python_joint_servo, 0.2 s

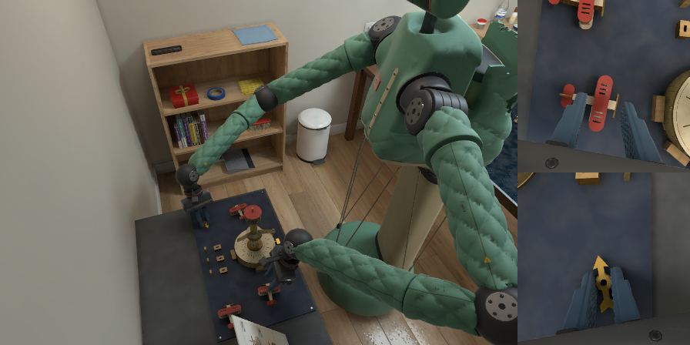R joints 60 7 -78 64 -94 72 -70, 806 210 16, -24 41 -88, 86 50 0, 17. L joints 14 85 -46 127 -138 56 66, 554 502 85, 40 7 -91, 18 -98 0, 37. Torso joints 799. Camera 564 1054 1136, 2 -71 -71, -100 1 -3
right.servo_j([1.045, 0.118, -1.357, 1.119, -1.640, 1.263, -1.224])
right.gripper.move(0.017)
left.servo_j([0.251, 1.491, -0.809, 2.223, -2.416, 0.973, 1.156])
left.gripper.move(0.037)
torso.move(0.799)

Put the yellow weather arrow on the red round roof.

right.servo_j([1.054, 0.125, -1.355, 1.143, -1.638, 1.271, -1.205])
right.gripper.move(0.000)
